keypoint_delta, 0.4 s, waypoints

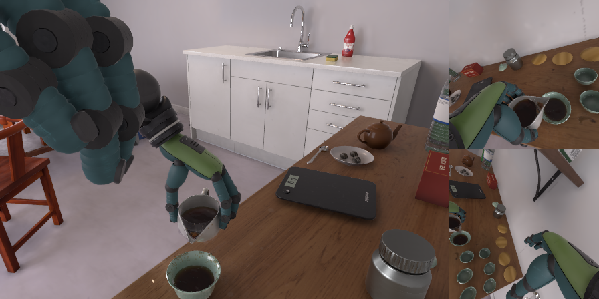R -106 47 115, 0 100 0, 99 0 11, 96, tips 15 -12 123, 21 106 124, 4 106 125, -13 107 122, -28 104 102. L -44 302 394, -4 99 -16, -99 -1 16, 66, tips 16 -7 125, 21 -88 125, 4 -89 125, -13 -84 122, -28 -84 109. Camera 408, 0 42 91, 100 0 0

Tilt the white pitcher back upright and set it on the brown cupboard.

R500500500 L510500523512491453484489463t500469495i499517499m501511499r501504500
